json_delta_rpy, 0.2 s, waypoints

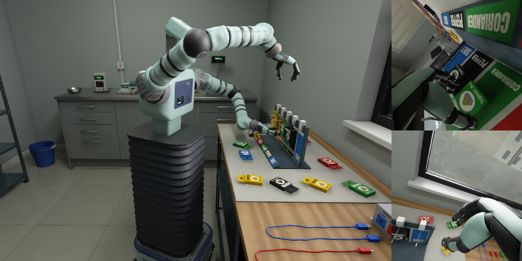R 566 12 431, 2 34 -94, 100 0 2, 34, tips 12 16 104, 18 63 105, 3 63 105. L 542 246 120, 91 42 0, -42 91 0, 66, tips 12 0 104, 18 -78 105, 3 -78 105. Base. Camera 650 -1030 538, -41 85 -33, 90 43 0

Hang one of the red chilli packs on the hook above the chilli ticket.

{"right": {"position": {"x": -0.8, "y": -0.2, "z": 0.1}, "rotation": {"roll": -0.1, "pitch": -0.1, "yaw": -0.2}, "thumb": {"thumb_x": 0.1, "thumb_y": -0.3, "thumb_z": 0.0}, "index": {"index_x": -0.1, "index_y": -0.4, "index_z": 0.0}, "middle": {"middle_x": 0.0, "middle_y": 0.1, "middle_z": 0.0}}, "left": {"position": {"x": -58.8, "y": -5.7, "z": 0.9}, "rotation": {"roll": -0.3, "pitch": 0.6, "yaw": 0.2}, "grip": 0.88, "thumb": {"thumb_x": 0.0, "thumb_y": 2.0, "thumb_z": 0.0}, "index": {"index_x": 0.0, "index_y": -3.0, "index_z": 0.0}, "middle": {"middle_x": 0.0, "middle_y": -3.0, "middle_z": 0.0}}, "base": {"forward": 0.3, "left": -0.3, "turn_left": 0.1}}
